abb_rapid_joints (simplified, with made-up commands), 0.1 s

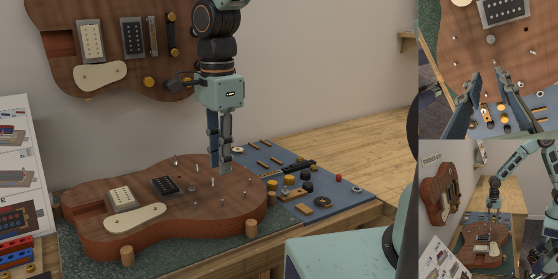R joints -13 22 15 115 -8 43 -76, 419 188 119, 1 1 -100, 95 32 2, 28. Torso joints 392. Base. Camera -209 281 412, 93 -11 -36, -13 -99 -5
MoveAbsJ [-12.8,22.0,15.3,115.3,-8.2,42.8,-75.8], v10, fine, tool0;
g_MoveTo 27.7;
Set_torso [392.2];
Set_base [0.0,0.0,0.0];

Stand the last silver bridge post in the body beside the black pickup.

MoveAbsJ [-6.1,19.5,14.7,119.3,-7.3,41.4,-83.3], v400, fine, tool0;
Set_base [-0.1,-0.1,0.0];
